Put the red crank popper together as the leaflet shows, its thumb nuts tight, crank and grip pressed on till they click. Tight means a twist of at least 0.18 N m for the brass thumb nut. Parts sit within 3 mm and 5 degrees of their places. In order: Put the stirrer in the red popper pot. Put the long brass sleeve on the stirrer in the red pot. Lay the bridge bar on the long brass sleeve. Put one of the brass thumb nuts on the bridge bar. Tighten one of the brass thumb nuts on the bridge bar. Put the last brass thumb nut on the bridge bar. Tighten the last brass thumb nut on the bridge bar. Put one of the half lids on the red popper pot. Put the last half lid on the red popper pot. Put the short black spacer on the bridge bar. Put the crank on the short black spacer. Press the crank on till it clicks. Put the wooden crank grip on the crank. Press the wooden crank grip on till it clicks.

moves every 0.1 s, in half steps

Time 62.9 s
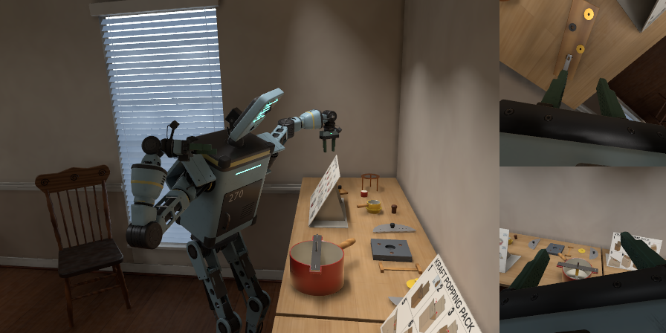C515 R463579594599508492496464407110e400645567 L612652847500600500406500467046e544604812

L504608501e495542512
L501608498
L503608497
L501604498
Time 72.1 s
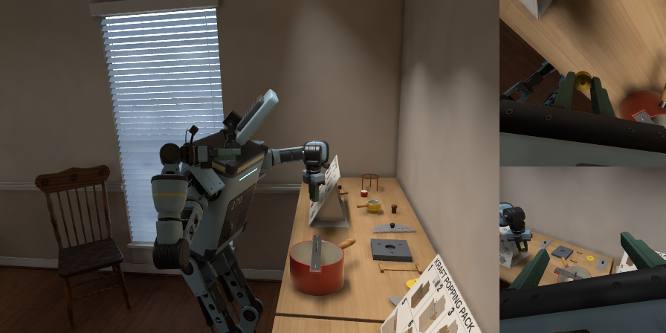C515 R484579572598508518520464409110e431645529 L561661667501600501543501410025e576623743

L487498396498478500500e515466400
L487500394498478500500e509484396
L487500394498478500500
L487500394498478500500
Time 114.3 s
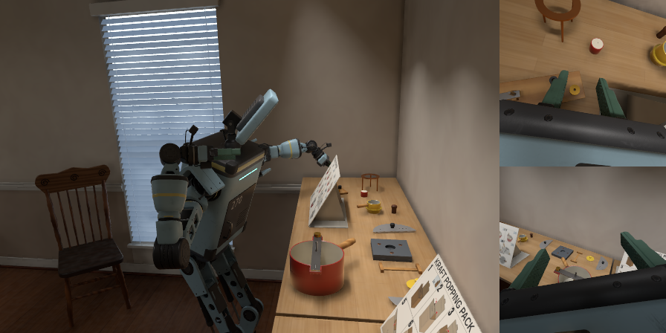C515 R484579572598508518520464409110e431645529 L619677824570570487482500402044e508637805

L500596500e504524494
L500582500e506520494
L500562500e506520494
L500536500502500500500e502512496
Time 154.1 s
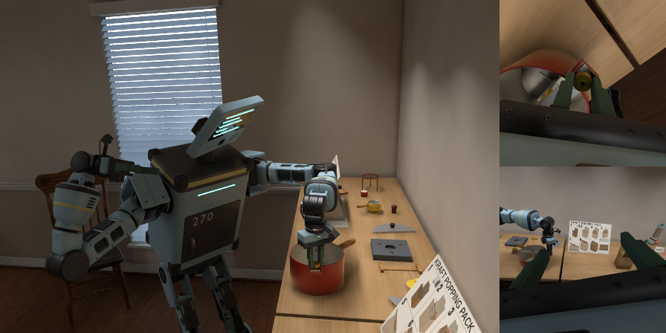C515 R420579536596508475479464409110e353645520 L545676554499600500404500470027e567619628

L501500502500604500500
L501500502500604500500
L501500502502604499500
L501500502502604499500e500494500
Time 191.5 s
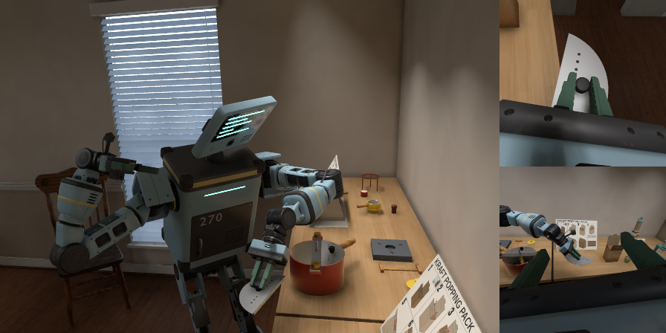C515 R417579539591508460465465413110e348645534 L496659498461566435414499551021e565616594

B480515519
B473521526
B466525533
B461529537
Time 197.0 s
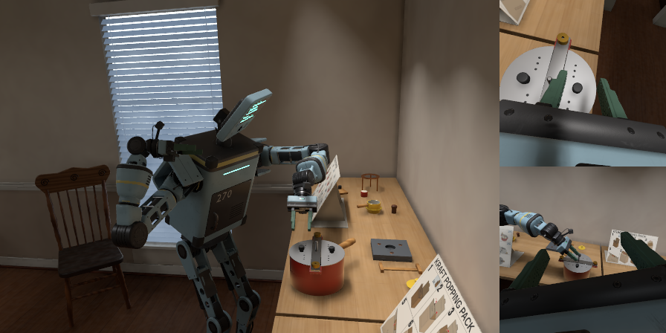C515 R449579596599508492495464407110e386645568 L537655587485565425402499519048e573616700

L505396511501498502500e498444515
L516410529501494502500
L531426549500490500500
L546458572500486500500
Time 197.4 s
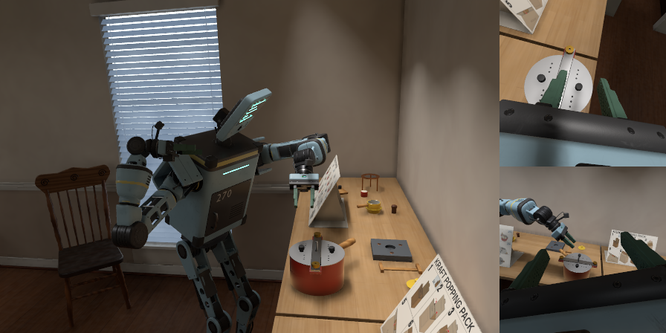C515 R449579596599508492495464407110e387645568 L542636595489565425401499514048e574605707

L553482585500484500500
L557496590500482500500e522490593
L557500590502482499500
L557502590502482501500
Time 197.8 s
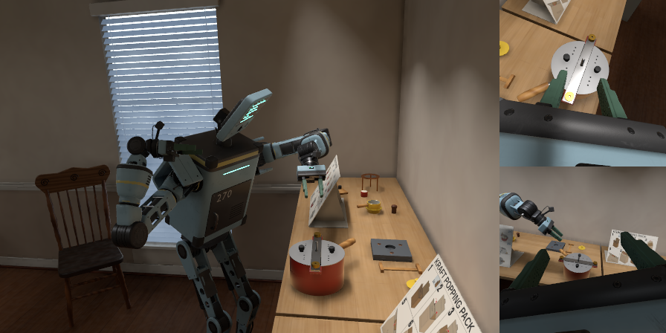C515 R449579596599508492495464407110e386645568 L555635615499565424400499500048e579603727

L557500590501482502500
L557502592500482500500
L557502592502482499500e495510593
L557500590502482499500e488506591
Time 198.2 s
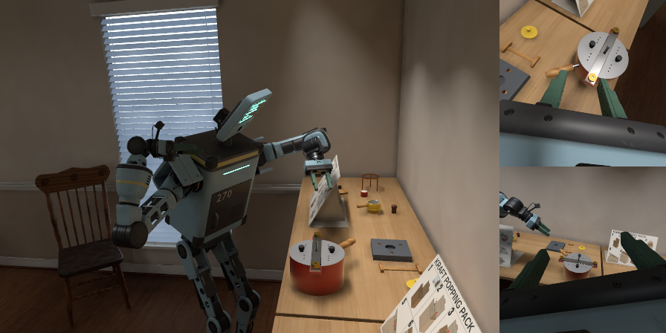C515 R449579596599508492495464407110e386645568 L568635635510565425401499486048e580606748

L557500590500482500500e483510592
L557502590501482502500
L557500592502482501500
L557502592502482499500
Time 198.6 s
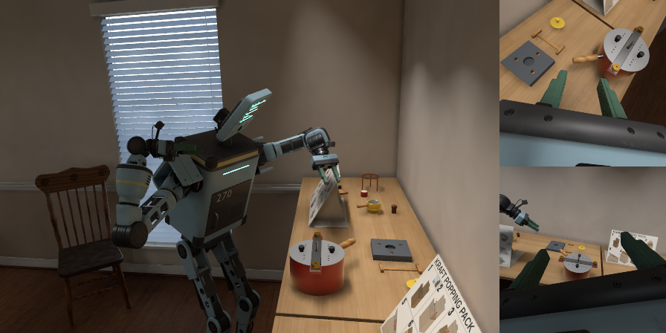C515 R449579596599508492495464407110e386645568 L581635655520566427404498472048e576610769

L555500590500484500500
L555500592500482500500
L555500592500482500500
L553502593502482501500
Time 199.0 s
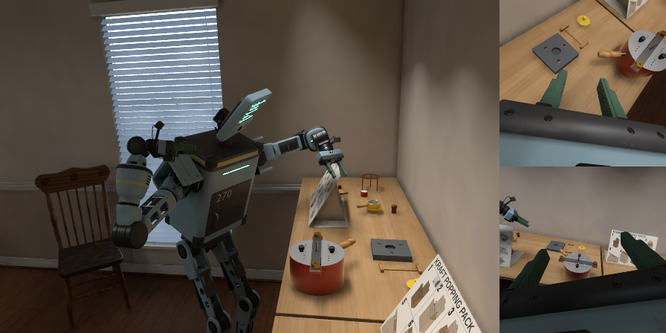C515 R449579596599508492495464407110e386645568 L593635675529566430408498460048e567616786

L552502593502482501500
L548500596500482500500
L544500598500482500500
L539500599500482500500
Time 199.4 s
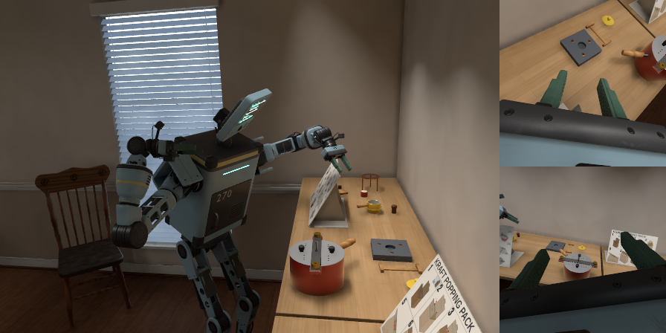C515 R449579596599508492495464407110e386645568 L604635697538566435415498448048e557622799

L537502602502480499500e449528546
L533502603502480499500e451532539
L529500602500482500500e448530538
L526498605500482500500e447526534
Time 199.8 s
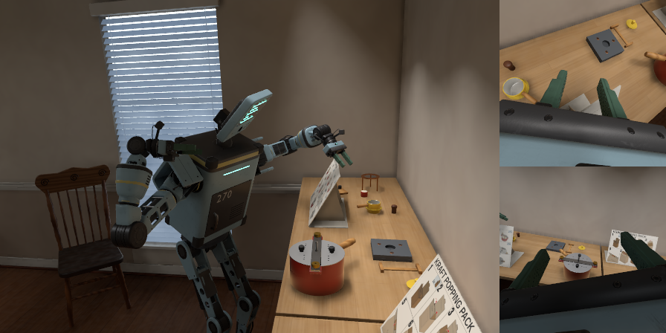C515 R449579596599508492495464407110e386645568 L611635719548566442423499436048e545628808

L522502606501482502500e448528527
L517504605501482502500e449528525
L514500606500480500500e450526521
L512500607502480499500e452522520
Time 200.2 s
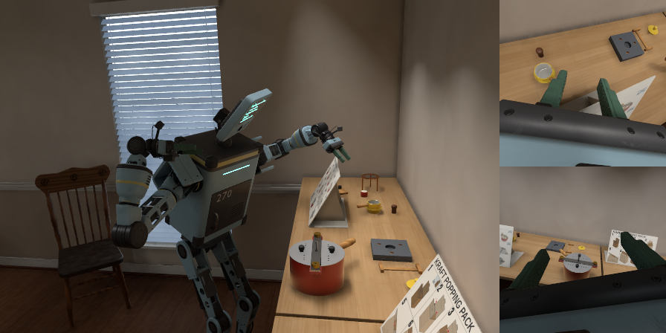C515 R449579596599508492495464407110e386645568 L615635743555566449433499426048e533634814

L510502607502482499500e454520515
L512500607500482500500e460518512
L512500607500482500500e463516510
L510502607501482502500e467512509
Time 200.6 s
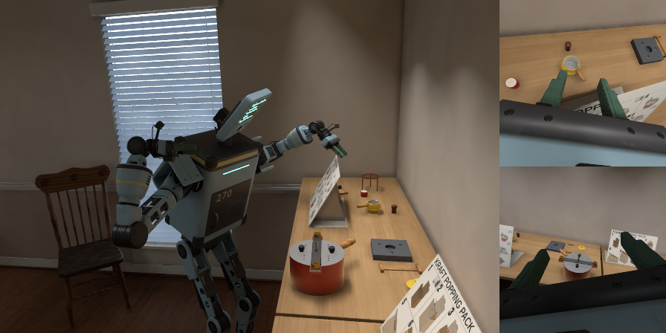C515 R449579596599508492495464407110e386645568 L617636767561567457444499417048e524638817

L510502607501482502500e474512505
L510500607502482499500
L510502607502480499497
L510502607502480499500e487502504
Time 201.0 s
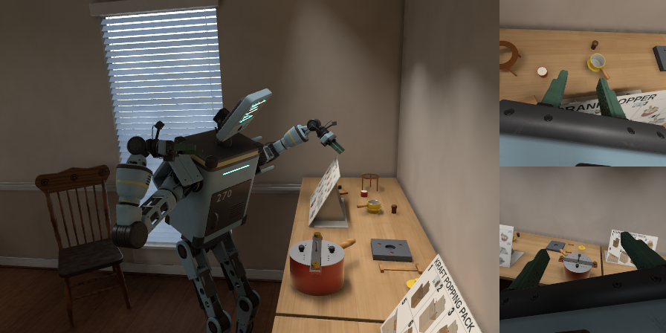C515 R449579596599508492495464407110e386645568 L620636791567567467456499410045e519640818

L510500607500482500500e492502500
L510500607500482500500e496498501
L510502607502482499500e502492501
L510502607502482499500e504490501
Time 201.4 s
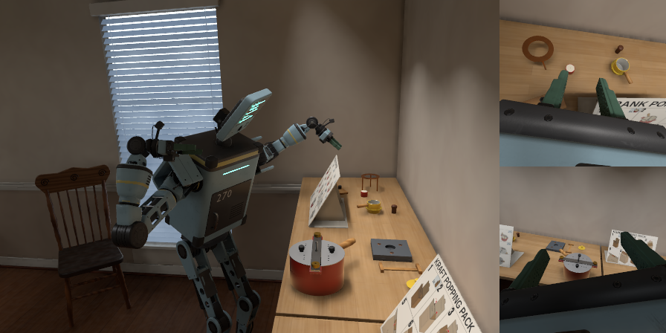C515 R449579596599508492495464407110e386645568 L622636815570567476468500405045e518639819

L509506606500480500500e506490500
L510524599500482500500e506494500
L508546587502484499500e502506499
L506574559502488499500e491522496
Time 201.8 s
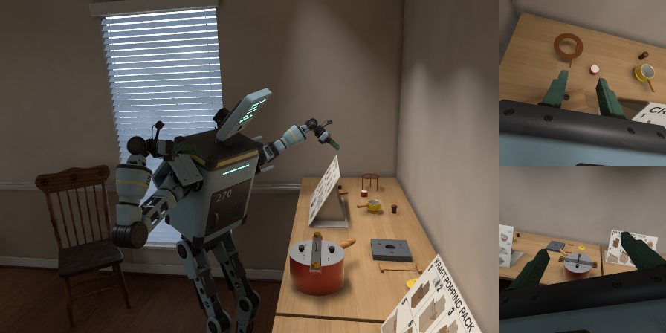C515 R449579596599508492495464407110e387645568 L624643835573567485480500402045e519639818

L502594530e486536496
L501602512e480538495
L501606502e481542493
L499608498e485544490
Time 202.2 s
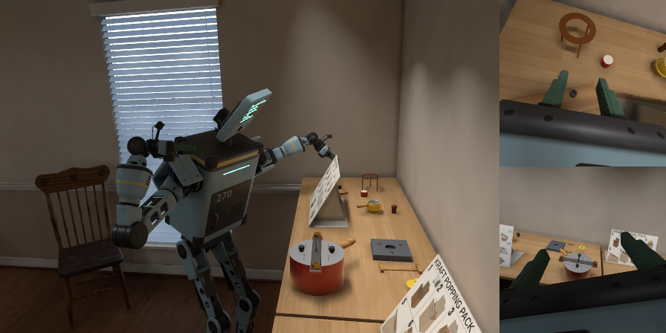C515 R449579596599508492495464407110e386645568 L624666838573567486482500402045e515647817

L501602498e490542488
L501600498e496540487
L499596498e498538486
L500580500e498530486
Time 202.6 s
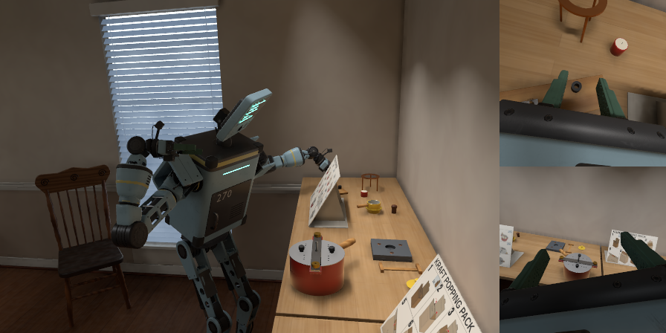C515 R449579596599508492495464407110e386645568 L624688838573567486482500402045e514656814

L499562498e500516494
L499534498e500502500
Le498498501
hold
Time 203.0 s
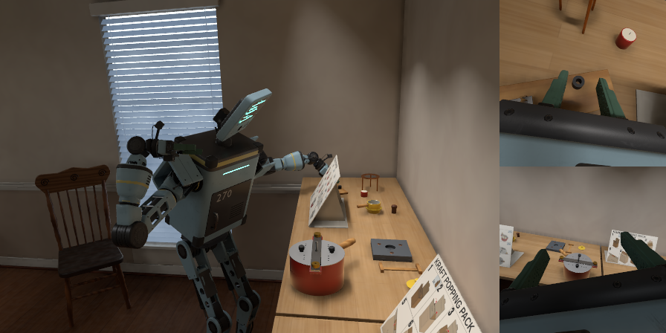C515 R449579596599508492495464407110e386645568 L624693837573567486482500402045e514658813

hold
L513514501
L523526502
L521528500e523492500
